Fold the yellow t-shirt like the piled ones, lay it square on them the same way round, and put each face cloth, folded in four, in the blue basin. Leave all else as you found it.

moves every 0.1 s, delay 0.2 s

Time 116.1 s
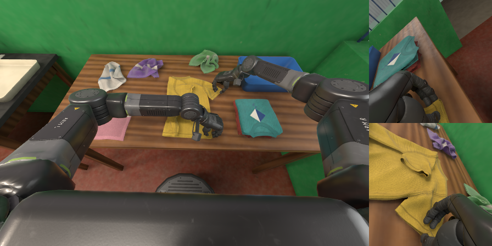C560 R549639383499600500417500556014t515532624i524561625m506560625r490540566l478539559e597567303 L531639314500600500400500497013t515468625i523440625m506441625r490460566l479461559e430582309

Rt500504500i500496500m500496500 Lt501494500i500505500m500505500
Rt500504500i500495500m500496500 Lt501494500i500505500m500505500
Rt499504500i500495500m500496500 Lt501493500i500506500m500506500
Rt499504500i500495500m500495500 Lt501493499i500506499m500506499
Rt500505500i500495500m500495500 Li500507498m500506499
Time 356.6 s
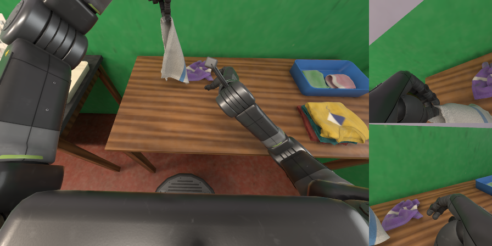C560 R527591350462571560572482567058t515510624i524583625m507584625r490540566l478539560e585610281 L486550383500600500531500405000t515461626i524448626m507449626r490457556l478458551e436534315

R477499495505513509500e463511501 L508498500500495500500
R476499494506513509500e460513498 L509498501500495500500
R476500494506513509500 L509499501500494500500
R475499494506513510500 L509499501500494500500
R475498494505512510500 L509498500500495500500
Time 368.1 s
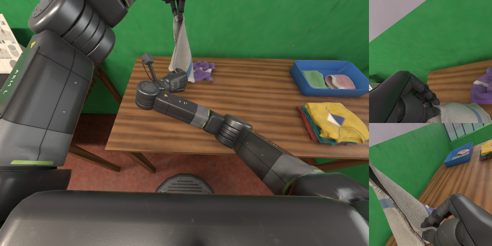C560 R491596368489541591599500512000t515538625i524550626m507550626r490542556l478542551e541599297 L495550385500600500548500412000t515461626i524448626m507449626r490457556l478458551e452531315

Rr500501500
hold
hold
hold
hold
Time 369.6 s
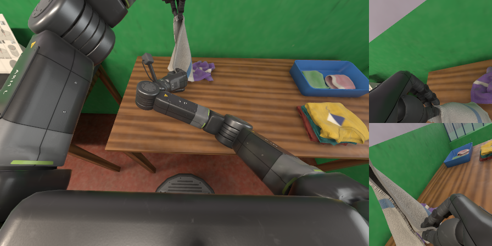C560 R491596368489541591599500512000t515538625i524550626m507550626r490543556l478542551e541599297 L495550385500600500548500412000t515461626i524448626m507449626r490457556l478458551e452531315

R505496499498496497500e512495507 L496502494500503500500
R508494498496493495500e520490512 L493505492500504500500
R510493498495491494500e525486513 L491507491500506500500e476506502
R512491498494489492500e528488511 L490509489500507500500e471504500
R513491498493488491500e528490508 L489510488500508500500e470504500
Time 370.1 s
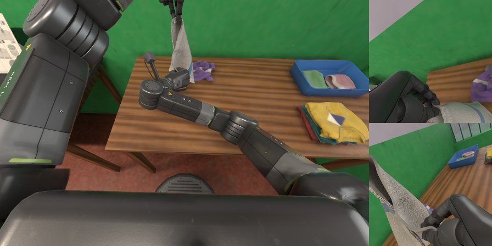C560 R494595367484546587598495520000t515538625i524550626m507550626r490543556l478542551e548596301 L493552383500600500543500410000t515461626i524448626m507449626r490457556l478458551e445533315

R514491497492487491500 L489510488500508500500e472504499
R514490497492488491500 L489509488500508500500e472502497
R513490497492488491500 L490509488500508500500e475502497
R513489498493487491500e527485507 L491508488500508500500
R513490498493487491500e527485507 L491509490499508500500
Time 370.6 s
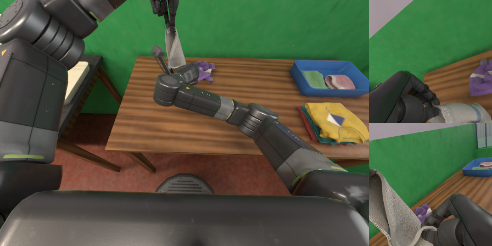C560 R500592366475560576590484541000t515538625i524550626m507550626r490543556l478542551e561591304 L487558377500600501530501405000t515461626i524448626m507449626r490457556l478458551e430535314

R513490498492487491500 L492508490499507500500
R513489497492487491500 L492507490500507500500
R513490496493488491500 L493506489500506500500
R513489496493488491500 L493506490500506500500
R513489497492487491500 L493506490500506500500
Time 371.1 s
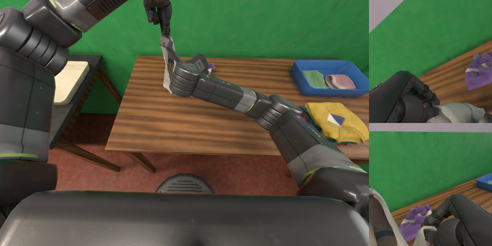C560 R506587365470573562575478562000t515538625i524550626m507550626r490543556l478542551e574584306 L483562373500600500518500402000t515461626i524448626m507449626r490457556l478458551e421539313

R513489497492487491500 L493507491500506500500
R513490497493487491500e520483500 L494506491500506500500
R512489496493487491500 L494506491500506500500
R512489496492487491500 L494506491500507500500
R511490496492488491500 L494505492500507500500
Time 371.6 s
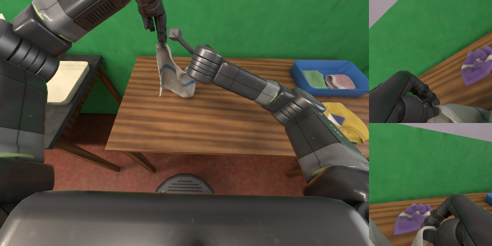C560 R512583363471585545556477580000t515538625i524550626m506550626r490543556l478542551e584577306 L480566368500600500508500400000t515461626i524448626m507449626r490457556l478458551e414542310

R512490497493488491500 L495505492500506500500
R511490498493487491500 L496504492500505500500
R512490498492487491500 L497504492500505500500
R511491497492487491500 L496503493500505500500
R511491498493487491500m498483489 L496504493500504500500
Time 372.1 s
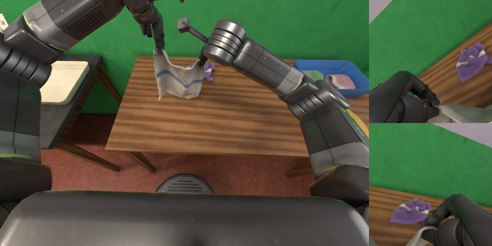C560 R518579361477593527533481592000t515538625i524550626m506550626r490543556l478542551e591570305 L477569365500600500498500400000t515461626i524448626m507449626r490457556l478458551e408545308

R511491498493487491500 L496504493500503499500
R511491498493488491500t505538480 L497503493499503500500e493499496
R510492498492488491500 L497503493499504500500
R510492498492487491500 L497502494500504500500
R510493498493488491500 L498503494500503500500
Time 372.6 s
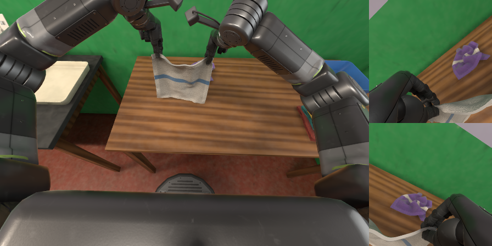C560 R523575360488599511510490599000t515539625i524550626m506550626r490543556l478542551e594563305 L476571362500600500492500400000t515461626i524448626m507449626r490457556l478458551e404546306

R509493498494489492500 L499502495500502500500
R506494498495492494500 L499501496500502500500
R505495499497494496500 L499500497
hold
R502499499499499499500
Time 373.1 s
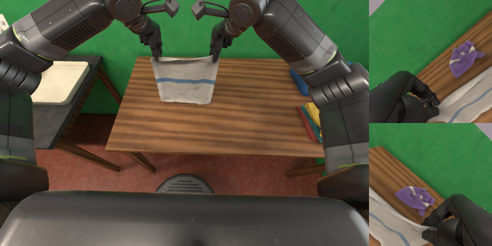C560 R527573359499600501493499600000t515539625i525550626m506549626r490543556l478542551e595559305 L475573360500600500488500401000t515461626i524448626m507449626r490457556l478458551e402547305

hold
hold
hold
hold
hold
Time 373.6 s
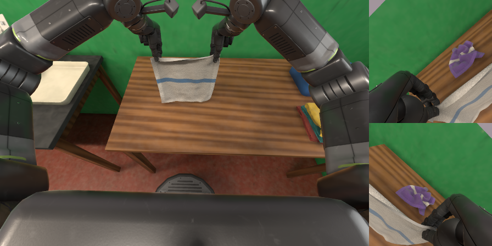C560 R528573359500600500492500600000t515539625i525550626m506549626r490543556l478542551e595558305 L475573360500600500488500401000t515461626i524448626m507449626r490457556l478458551e402547305

hold
hold
hold
hold
hold
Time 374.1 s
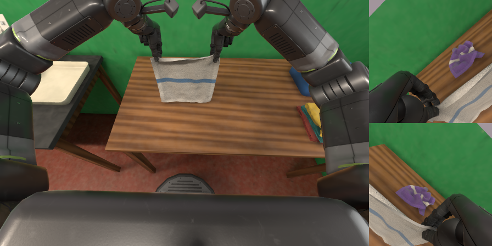C560 R528573359500600500492500600000t515539625i525550626m506549626r490543556l478542551e595558305 L475573360500600500488500401000t515461626i524448626m507449626r490457556l478458551e402547305

hold
hold
hold
hold
hold
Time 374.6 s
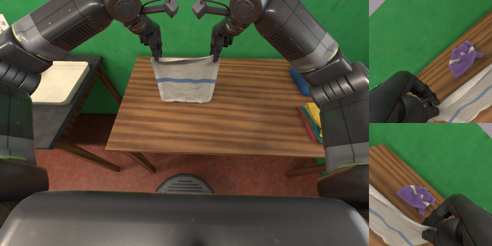C560 R528573359500600500492500600000t515539625i525550626m506549626r490543556l478542551e595558305 L475573360500600500488500401000t515461626i524448626m507449626r490457556l478458551e402547305

hold
hold
hold
hold
hold
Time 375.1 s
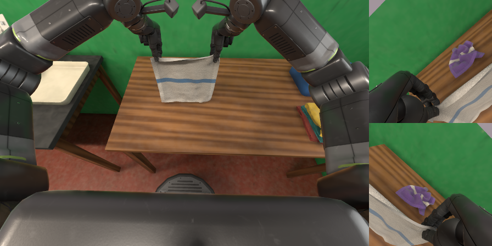C560 R528573359500600500492500600000t515539625i525550626m506549626r490543556l478542551e595558305 L475573360500600500488500401000t515461626i524448626m507449626r490457556l478458551e402547305

hold
hold
hold
hold
hold
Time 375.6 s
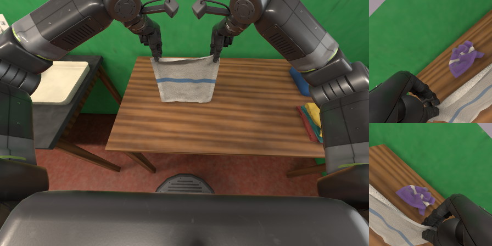C560 R528573359500600500492500600000t515539625i525550626m506549626r490543556l478542551e595558305 L475573360500600500488500401000t515461626i524448626m507449626r490457556l478458551e402547305

hold
hold
hold
hold
hold
hold
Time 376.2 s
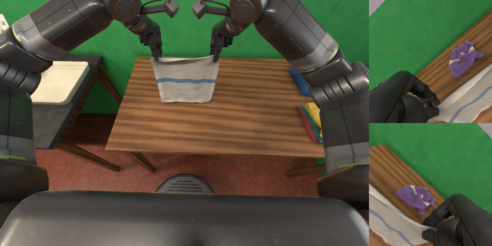C560 R528573359500600500492500600000t515539625i525550626m506549626r490543556l478542551e595558305 L475573360500600500488500401000t515461626i524448626m507449626r490457556l478458551e402547305

hold
R501504501 L499504501
R501510503 L499510503
R502517504e503506498 L499517504
R502520502 L499520503
R502522495 L498522496
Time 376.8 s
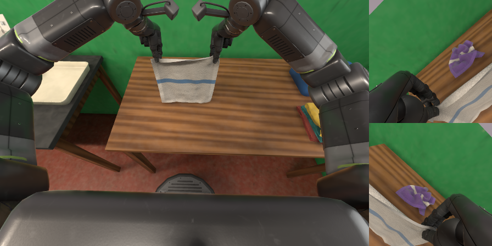C560 R528575360500600500492500600000t515539625i525550626m506549626r490543556l478542551e595560305 L475575361500600500488500401000t515461626i524448626m507449626r490457556l478458551e402549305

R500522486 L498522487
R500522477 L498522477
R500521472 L498521472
R500521471 L498520471
R501520473 L498520473
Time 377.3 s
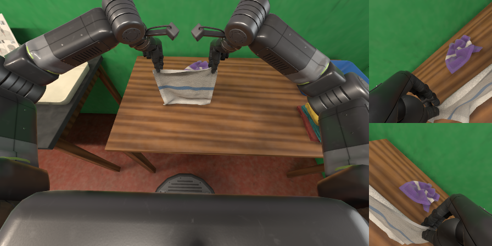C560 R528586355500600500492500600000t515539625i525550626m506549626r490543556l478542551e599566301 L475586356500600500488500401000t515461626i524448626m507449626r490457556l478458551e399555302

R501520474 L499520475e492507493
R501521474 L499521475
R500521474 L498520475
R500521474 L498521474
R500521475 L498521475
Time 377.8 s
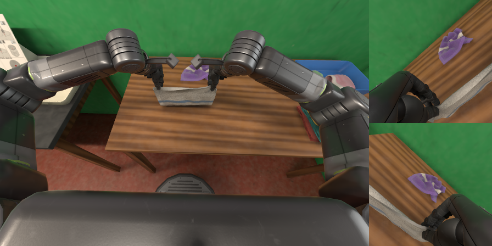C560 R528596343500600500492500600000t515539625i525550626m506549626r490543556l478542551e603573297 L475596344500600500488500401000t515461626i524448626m507449626r490457556l478458551e394560299

R500523475 L498523475
R500523476 L498523476
R501524478e506511490 L499524478
R501524489497500500500e504508493 L499524490497500500500
R501524502493500500500 L499524503493500501500
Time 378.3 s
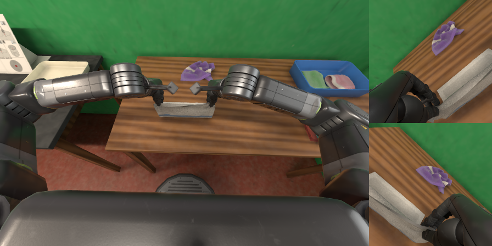C560 R527606332500600500492500600000t515539625i525550626m506549626r490543556l478542551e605578294 L474606333501600500488500401000t515461626i524448626m507449626r490457556l478458551e392565296

R501524517490500500500 L499524517490500501500
R502523525489500500500 L500523525488500501500e508502506
R502522527488500500500 L500522528488500500500e510501508
R502521526489500500500 L500521527489500500500
R501519524490500501500 L499519524490500500500
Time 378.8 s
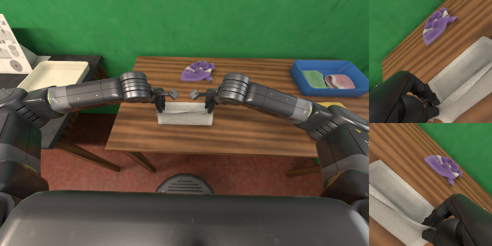C560 R527619336500599486492514599000t515539625i525550626m506549625r490543556l478542551e603581293 L474619337500599486488486402000t515461626i524448626m507449626r490457556l478458551e395569297

R501515522491501501500 L499515522491500501500
R501512517493501500500 L499512518493500501500
R501508512495500500500 L499508513495500500500
R502504507 L499504507
hold
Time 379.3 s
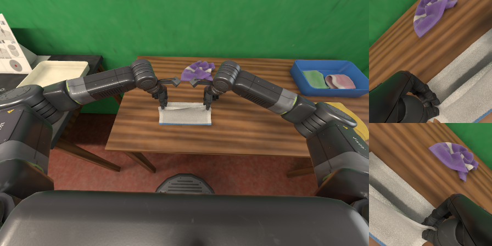C560 R527627345499596471492529595000t515539625i525550626m506549625r490543556l478542551e599582296 L475626346500596471487472405000t515461626i524448626m507449626r490457556l478458551e400571300

hold
R501499499
hold
hold
R501501502499500500500 L499501502499500501500
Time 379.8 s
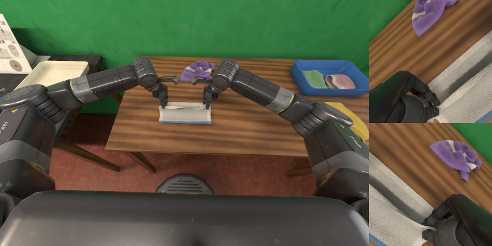C560 R528628347499595469491531595000t515539625i525550626m506549625r490543556l478542551e598582297 L475628348500595469487470406000t515461626i524448626m507449626r490457556l478458551e401571301

R501504505 L499504506498500501500
R501507511497500500500 L499507511497500501500
R501510515496501499500 L500510515497500500500
R502511517496501499500 L500512517497500500500
R501512516497500500500 L499512517497500500500
R501510513 L499509513498500501500
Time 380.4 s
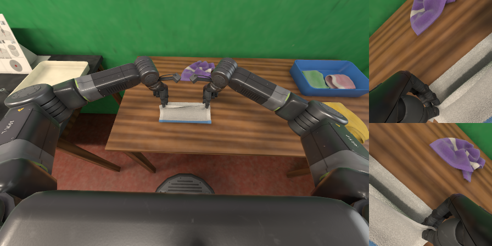C560 R528631352499594465492535593000t515539625i525550626m506549625r490543556l478542551e593583299 L475631352500594465487466407000t515461626i524448626m507449626r490457556l478458551e405573303

R501506508 L499506509499500501500
R502503504
hold
hold
hold
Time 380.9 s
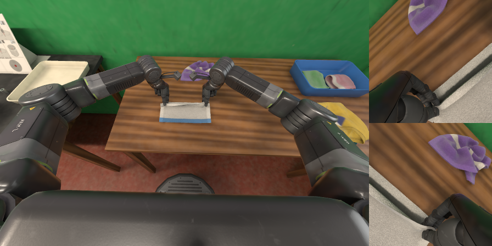C560 R528635356499593463491537593000t515539625i525550626m506549625r490543556l478542551e591584300 L475635357499593463487463408000t515461626i524448626m507449626r490457556l478458551e409574304

Rt504534483i494485493m499487491 Lt504465482i496515493m498515491r500500501l500500501
Rt502514493i498500499m500501497r500498504l500499501 Lt502485492i499500498m499500496r500502503l500500503
Rt500491499i499516500m501516500r500496506l500499505 Lt500509499i500486501m500484500r500501505l501502506
Rt499482500i498521501m500520500r500498505l501498505 Lt499519499i498480500m500479500r500502505l501503507
Rt499477500i499519499m500522500r500500503 Lt498523500i498482499m500479501r500501504l501502505
Rt499486500i499512499m500512500r500500502l500500502 Lt499514500i499489499m500489500r500500502
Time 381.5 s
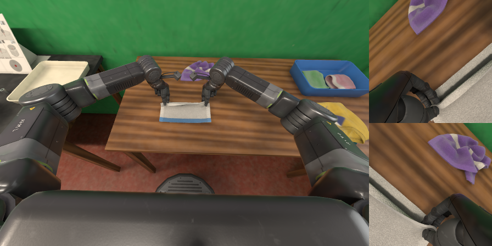C560 R528635356499593463492537593005t516538623i525558626m506558625r490540561l478541554e591584300 L474635357499593463487463408006t516462624i525441626m506441625r490458560l478460555e409574304

Rt500495500i499505499m500504500r500499503l500500502 Lt500504500i500496500m500497500r500500502l500500502
Ri499501500r500500502 Lm500501500r500500502
Rt500501500r500500502l500500502 Li500501500r500500502
Rt500501500 Lt500499500r500500502
Rr500500502
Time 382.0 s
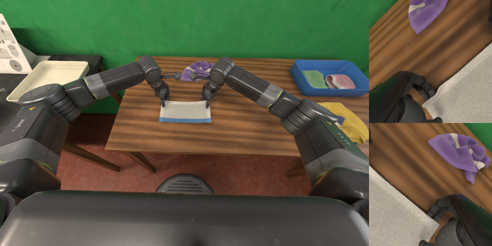C560 R528635356499593463492537593039t515520624i524573625m506573625r490540564l478540558e591584300 L474635357499593463487463408038t515480624i524427625m506427625r490459564l478461560e409574304

Lr500501501
Rl501499501
R500498499
R500495499 L500496499
R500492499 L500492499
R500486499501500500500 L500486499501500500500
R500482499e503490503 L500482499502500500500
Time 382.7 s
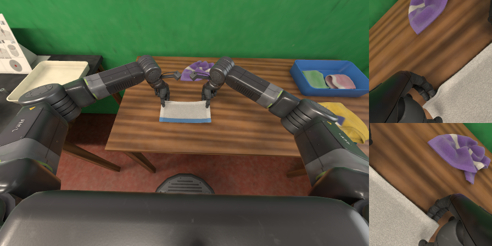C560 R528634356499593463492537593037t515521624i523573625m506573625r490540567l479539560e591583300 L474634357499593463487463408037t515479624i524427625m506427625r490460566l478461560e409574304

R500479499502500500500 L500479499502500500500
R500479498 L500479499502500500500
R500483498501500500500 L500483499e497490501
R500488499501500500500 L500488499
L500494499
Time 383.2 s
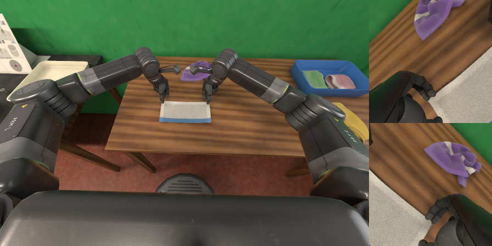C560 R528625356499594465491535593037t515521624i523573625m506573625r490540567l479539560e593579301 L475625357499594465487466407037t515479624i524427625m506427625r490460566l478461560e407569305

L500497499500500500500
hold
hold
R500498499
R499498499501499500500t500494500i500506500m500506500 L499498498501500500500
R498497498501496501500t500489500i500511500m500511500 L496496498
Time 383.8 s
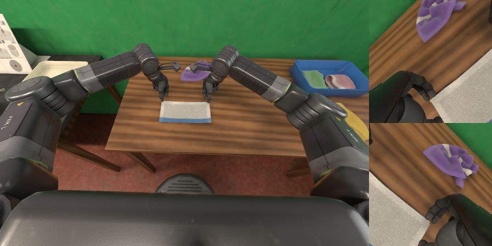C560 R528624356499594466492534594037t515521624i523573625m506573625r490540567l479539560e593579301 L474624357499594466487466407037t515479624i524427625m506427625r490460566l478461560e407568305

R497496497502493502500 L493494498502500500500
R495494496503490503500 L489491498503500500500
R493493496504487503500 L486489497504500500500
R492493495505485503500 L484488496504500500500
R491494495505484504500 L483487496504500500500
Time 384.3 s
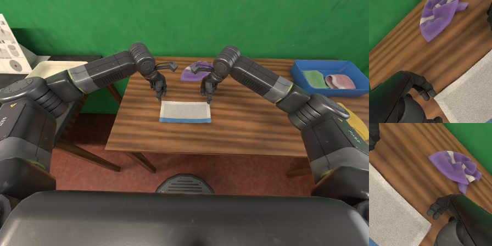C560 R526622356501595469478530593059t515510624i523584625m506584625r490540567l479539560e594579300 L470621357499595469487469406037t515479624i524427625m506427625r490460566l478461560e402567303

R491495495505484504500 L483487495504500500500
R491496495505484504500 L484487495504500500500
R491497494505484504500 L484487495504500500500
R491497494505484504500 L483487495504500500500
R491498494505484504500 L483487494504500500500
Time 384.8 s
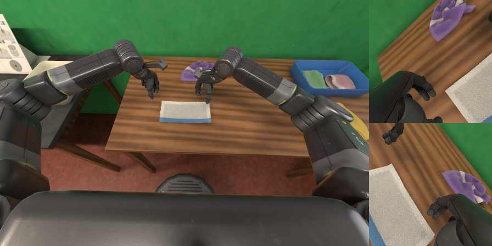C560 R522620354502598478452520585059t515510624i523584625m506584625r490540567l479539560e597580299 L462615355499597476488476404037t515479624i524427625m506427625r490460566l478461560e394565297

R490498495505484504500 L484488494504500500500
R490499495505484504500 L484488494504500500500
R490499495504484504500 L484488494504500500500
R490500494504483503500 L484487493504500500500
R490502495503483502500 L485487492504500500500
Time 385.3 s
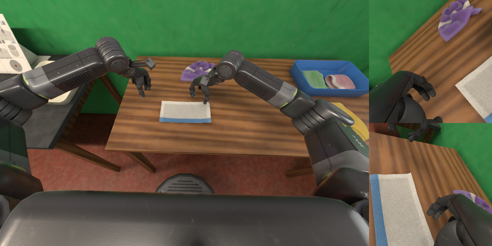C560 R517620352500599486429510570059t515510624i523584625m506584625r490540567l479539560e597581297 L454609353499599483488483402037t515479624i524427625m506427625r490460566l478461560e386563291

R490503495503483501500e495499503 L484488492504500500500
R490504495503483501500 L484488492504500500500
R490505495503483501500 L485488492504500500500
R489508494503483501500 L485488491504500500500
R489508494503483501500 L485488491504500500500
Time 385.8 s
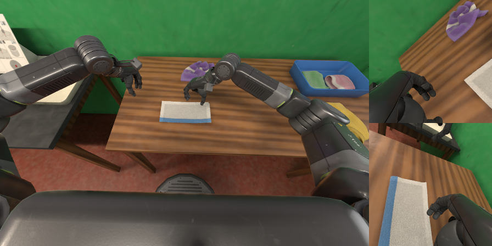C560 R512622350501600492412505546059t515510624i523584625m506584625r490540567l479539560e595582298 L446604350500600490488490401037t515479624i524427625m506427625r490460566l478461560e380560283

R489509494503483502500 L485488491504500500500
R490509494503483502500 L485489490504500500500
R490510494503484501500 L486489490503500500500
R491510495503485501500 L487490491503500500500
R492509495502487501500 L490491492503500500500
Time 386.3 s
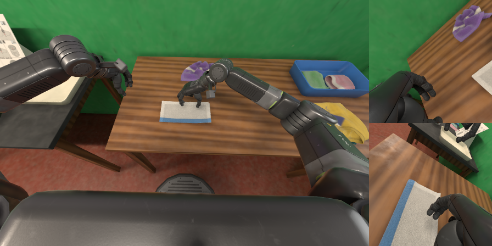C560 R506627348501600497402501519059t515510624i523584625m506584625r490540567l479539560e591585300 L438599346500600497488497401037t515479624i524427625m506427625r490460566l478461560e374558274

R495507497502490501500 L492493493
R496504497501494501500 L496495495501500500500
R499501499501497500500
hold
hold
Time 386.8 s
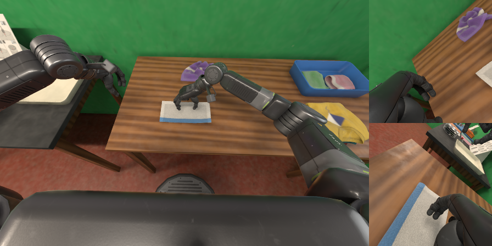C560 R503631347500600500400500504059t515510624i523584625m506584625r490540567l479539560e587587300 L435596344500600500488500401037t515479624i524427625m506427625r490460566l478461560e371557269

R501499499
hold
hold
hold
R502499499
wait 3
R501502499
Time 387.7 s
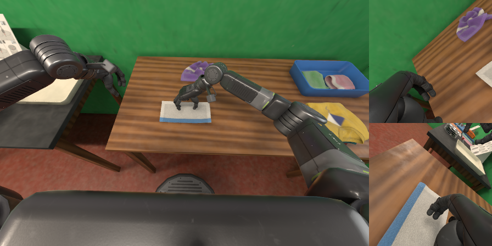C560 R503631347500600500400500504059t515510624i523584625m506584625r490540567l479539560e587587300 L435596344500600500488500401037t515479624i524427625m506427625r490460566l478461560e371557269

R501505499
R500509499
R500512499
R500515499
R501515499 L502498499
R501511499
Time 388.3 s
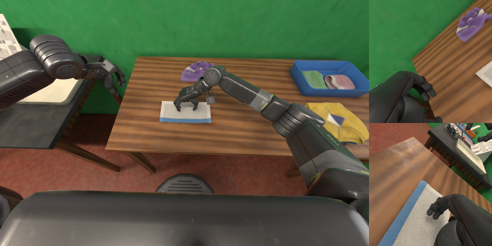C560 R503635347500600500400500504059t515510624i523584625m506584625r490540567l479539560e587589299 L435596344500600500488500401037t515479624i524427625m506427625r490460566l478461560e371557269

R501507498
R501504498
hold
R501503499m500500501
hold
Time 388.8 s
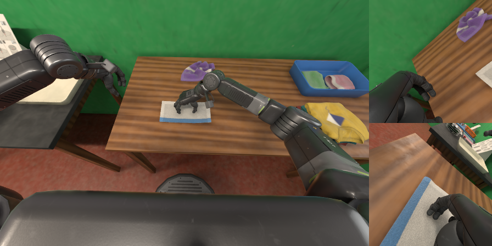C560 R503639347500600501400500504059t515509624i523583625m506583625r490540567l479539560e586590299 L435596344500600500488500401037t515479624i524427625m506427625r490460566l478461560e371557270

Ri501501500
Rt500506500i500495500m500495500
hold
Ri500495500m500495500
Rt500505500i500495500m500495500
Rt500505500i500495500m500495500
Ri500495500m500495500
Rt500505500i500495500m500495500
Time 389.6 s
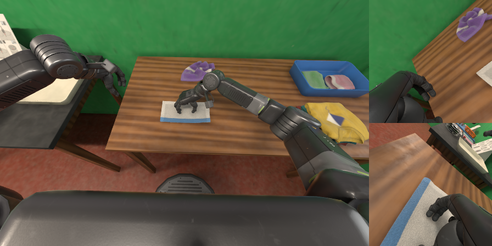C560 R503639347500600501400500504050t515513624i524578625m506578625r490540567l479539560e586590299 L435596344500600500488500401037t515479624i524427625m506427625r490460566l478461560e371557270

Ri500495500m500495500
Rt500505500i500495500m500495500
Ri500495500m500495500
Rt500505500i500495500m500495500
Rt501505500i500495500m500495500
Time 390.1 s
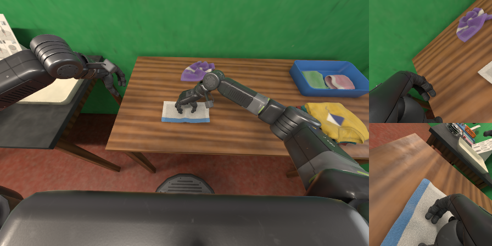C560 R503639347500600501400500504041t515516624i524572625m506572625r490540567l479539560e586590299 L435596344500600500488500401037t515479624i524427625m506427625r490460566l478461560e371557270

Rt501506500i500495500m500495500
Ri500495500m500495500
Rt500506500i500495500m500495500
Rt500506500i500495500m500495500
Rt500506500i500495500m500495500
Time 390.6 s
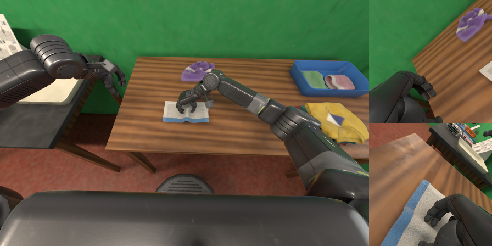C560 R503639347500600501400500504031t515520625i524566625m506565625r490540567l479539560e586590299 L435596344500600500488500401037t515479624i524427625m506427625r490460566l478461560e371557270

Rt500507500i500495500m500495500
Rt500507500i500494500m500495500
Rt500508500i500494500m500495500
Rt501508499i500494500m500495500
Rt501509499i500494500m500495500
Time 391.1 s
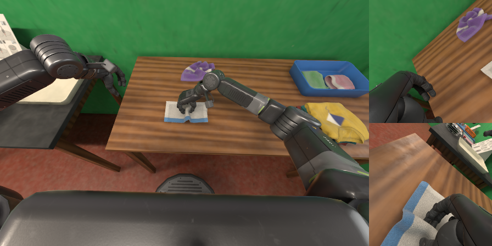C560 R503639347500600501400500504018t514526625i524559626m506559625r490540567l479539560e586590299 L435596344500600500488500401037t515479624i524427625m506427625r490460566l478461560e371557270

Rt501505499i500493500m500495500
Ri500493499m500494500
Ri500498499m500494499
Rm500493499
Rt501512497i498494498m499495497r500500499
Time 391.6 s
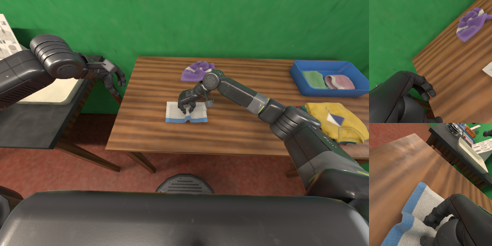C560 R503639347500600501400500504010t515528625i525552626m507553626r490540567l479539560e586590299 L435596344500600500488500401037t515479624i524427625m506427625r490460566l478461560e371557270

Rt503526492i497489496m498490494r500500497l500500498
Rt504538484i495483492m498485490
Rt505540482i494482491m498483490r500500497l501500497
Rr500500497l501501497
Rr500500497
